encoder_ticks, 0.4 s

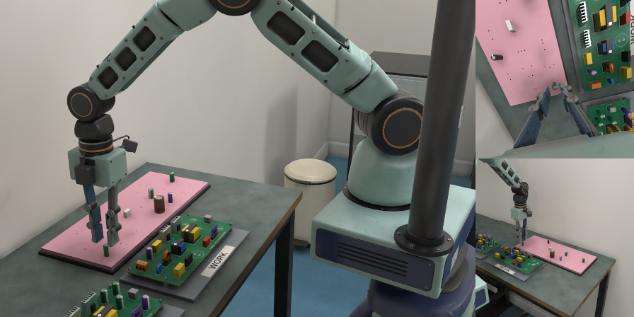R joints -39 44 -18 92 18 46 96, 514 246 53, 0 1 -100, -99 -15 0, 26. Torso joints 355. Base. Camera -236 931 630, 49 -78 -39, -85 -53 0
1602,2548,1846,3097,2248,2574,3136,26,355,0,0,2048

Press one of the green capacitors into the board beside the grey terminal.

1604,2558,1850,3100,2252,2560,3132,26,354,0,0,2048
